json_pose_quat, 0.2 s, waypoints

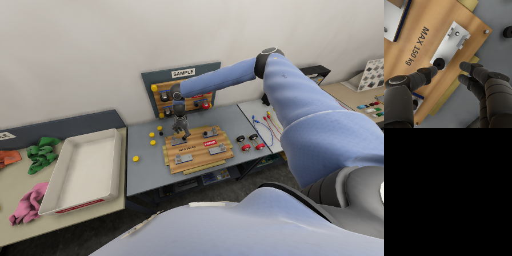R 681 -69 89, 1 -1 -100, 85 53 0, 45, tips 0 -34 176, 15 33 178, -15 33 178. Camera 130 -21 866, 60 -13 -79, -22 -98 0
{"arm": {"position": [0.681, -0.069, 0.089], "rotation": [0.005, 0.484, 0.875, -0.001], "gripper": 0.045, "thumb": [0.000, -0.034, 0.176], "index": [0.015, 0.033, 0.178], "middle": [-0.015, 0.033, 0.178]}}

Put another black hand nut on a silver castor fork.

{"arm": {"position": [0.707, -0.069, 0.085], "rotation": [0.005, 0.353, 0.936, 0.000], "gripper": 0.044}}
